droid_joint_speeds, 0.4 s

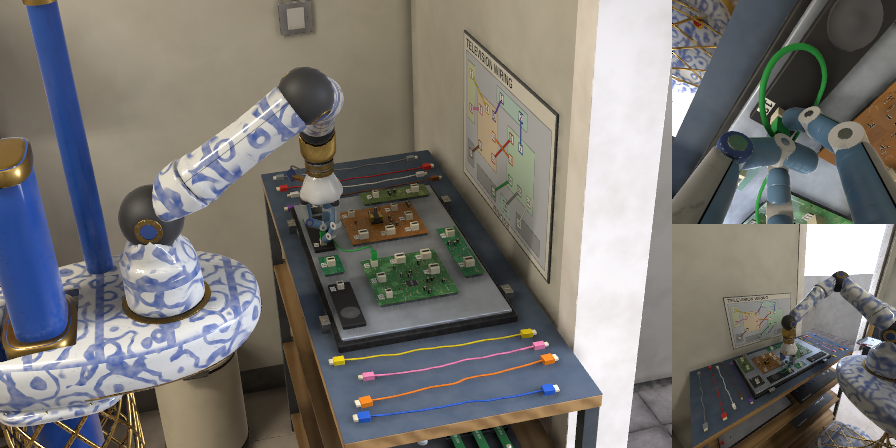R joints 8 54 61 112 120 -54 -100, 400 261 60, -1 0 -100, 100 8 -1, 10, tips 0 18 120, 10 1 147, -10 -1 147. Torso joints 590. Base. Camera 123 -1456 1053, 15 86 -49, 98 -21 -6

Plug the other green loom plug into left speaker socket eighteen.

[0.10, 0.02, 0.03, 0.08, -0.06, 0.12, -0.09, 1.00, 0.000, 0.000, 0.000, 0.000, 0.000, 0.000, 0.000, 0.000, 0.000, 0.000, 0.000, 0.000, 0.000]
